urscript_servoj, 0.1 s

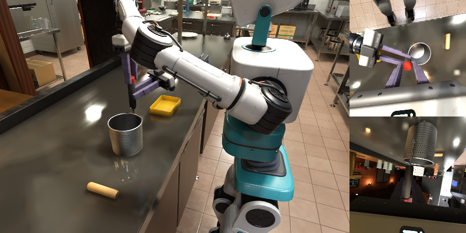R joints 20 19 -17 125 -126 60 164, 502 -7 217, 56 79 -23, -82 58 0, 26. L joints 114 3 -91 59 -70 102 -127, 504 -1 287, 0 0 -100, 9 100 0, 38. Torso joints 387. Base. Camera 147 754 620, 20 -83 -52, -97 -24 2
servoj([0.3430, 0.3245, -0.3033, 2.1804, -2.1950, 1.0557, 2.8678]) # right
rq_move(203) # right
servoj([1.9840, 0.0532, -1.5887, 1.0349, -1.2137, 1.7775, -2.2121]) # left
rq_move(179) # left
set_torso([0.387])
set_base([0.000, 0.000, 0.0000])

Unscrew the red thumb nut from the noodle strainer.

servoj([0.3446, 0.3282, -0.3088, 2.1721, -2.1988, 1.0702, 2.8690]) # right
rq_move(255) # right
servoj([1.9574, 0.0400, -1.5457, 1.0109, -1.2573, 1.8103, -2.6861]) # left
rq_move(255) # left
